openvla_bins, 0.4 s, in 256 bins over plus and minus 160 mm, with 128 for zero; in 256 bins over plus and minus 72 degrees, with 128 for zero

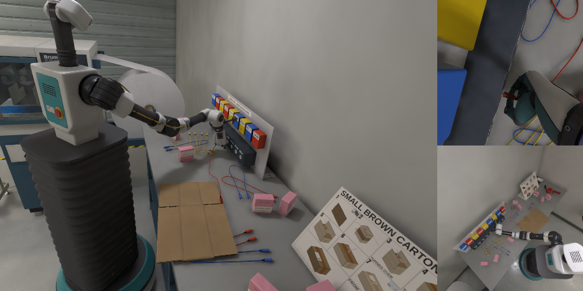R 34 -19 1530, 10 23 97, 12 96 -24, 0, tips 17 37 105, 18 57 107, 6 44 65, -10 40 59, -20 38 54. Base. Camera 764, 9 -88 -47

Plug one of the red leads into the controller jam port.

132 128 129 128 128 128 0 128 128 128 128 128 128 128 128 128 128 128 128 128 128 128 128 128 128
